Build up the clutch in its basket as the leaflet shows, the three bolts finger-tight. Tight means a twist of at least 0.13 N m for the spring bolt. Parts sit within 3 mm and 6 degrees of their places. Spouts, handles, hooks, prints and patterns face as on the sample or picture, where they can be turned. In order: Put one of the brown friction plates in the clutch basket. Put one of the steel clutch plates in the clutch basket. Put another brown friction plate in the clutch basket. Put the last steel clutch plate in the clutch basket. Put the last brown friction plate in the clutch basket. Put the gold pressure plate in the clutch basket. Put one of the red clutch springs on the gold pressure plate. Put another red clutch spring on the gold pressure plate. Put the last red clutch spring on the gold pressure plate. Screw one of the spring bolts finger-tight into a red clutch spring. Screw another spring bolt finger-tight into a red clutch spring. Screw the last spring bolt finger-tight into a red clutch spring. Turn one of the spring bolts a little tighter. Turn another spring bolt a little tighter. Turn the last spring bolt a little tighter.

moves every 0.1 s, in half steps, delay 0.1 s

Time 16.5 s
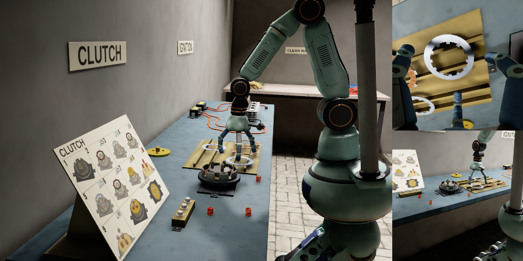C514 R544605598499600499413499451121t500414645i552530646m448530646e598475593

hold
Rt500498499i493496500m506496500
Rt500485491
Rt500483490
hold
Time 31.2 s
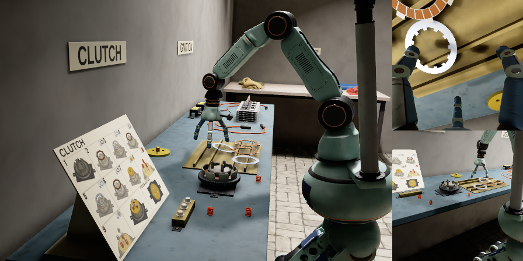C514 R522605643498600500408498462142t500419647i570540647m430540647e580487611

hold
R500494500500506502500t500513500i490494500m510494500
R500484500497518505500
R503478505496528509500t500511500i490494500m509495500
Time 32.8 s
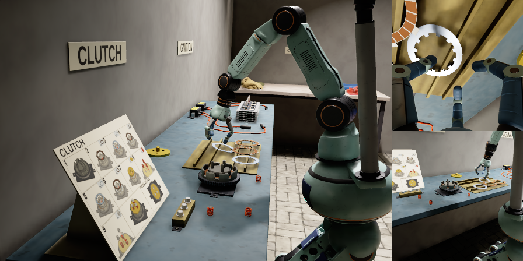C514 R526605651478597505405477523061t500452646i529517636m471517636e587483611

Rt500512489i491495498m509495498
Rt500513490i495497499m505497499
Ri495498500m505497500
Rt500508497
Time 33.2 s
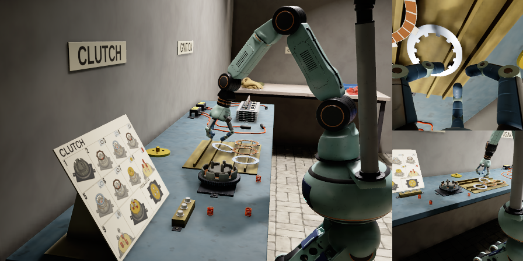C514 R526605651478597505405477522036t500469634i520511632m479512633e587483611

Rt500505499i497499500m503498500
Rt500505500
Rt500504500
Rt500504499i498498499m502499499
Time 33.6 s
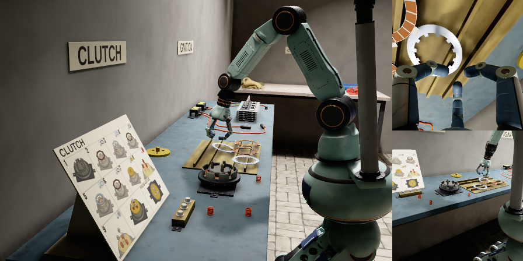C514 R526605651478597505405478522027t500476633i517510632m482510633e587483611

Rt500507497i493495495m508496495
Rt500502499i497498498m503498498
Rt500505498i493496496m507496496
Rt500498502i504503503m496502503
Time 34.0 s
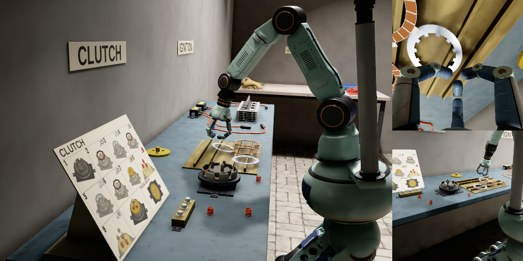C514 R526605651478597505405478522016t500481631i513507629m487507630e587483611

Rm495503503
hold
hold
R498510501
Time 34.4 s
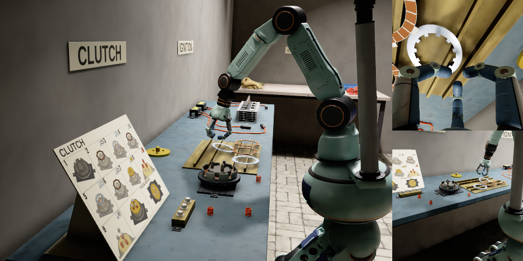C514 R526605651478597505405478522023t500480632i516510632m483510632e587483611

R495524503
R493532503
R494532501
R494526501
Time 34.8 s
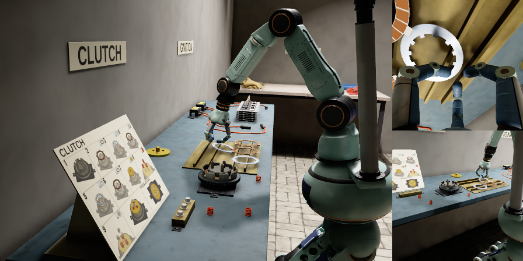C514 R525611652478597505405478522024t500480633i517510632m483510632e584486614

R496520501
R498512501
hold
hold
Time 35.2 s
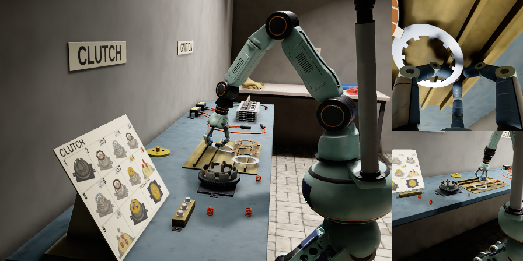C514 R524613652478597505405478522023t500480632i517510632m483510632e582487615

Rt500504501i496497500m504498500
hold
Rt500504501m504498500
Rt500503501i501500500m504497500
Rt500503501i501501500m504497500
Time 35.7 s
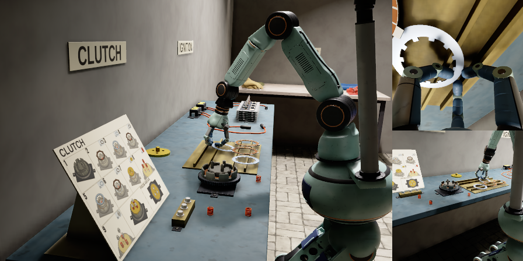C514 R524613652478597505405478522016t500484632i514508633m486508633e582487615

Rt500503501m504497500
Rt500504500m505496499
Rt500499500m506496498
Rm506495498
